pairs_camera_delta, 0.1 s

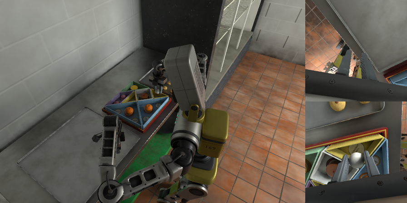R 37 -75 1423, 2 71 71, 83 39 -40, 33. L -175 237 1042, 2 71 70, -14 -70 70, 22. Base. Camera 1031, -1 -71 -70

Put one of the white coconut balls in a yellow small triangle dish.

R: position x=+1 y=+8 z=+9 grip=-1 | L: position x=+0 y=+0 z=+0 | base forward=+0 left=+0 turn_left=+0.0
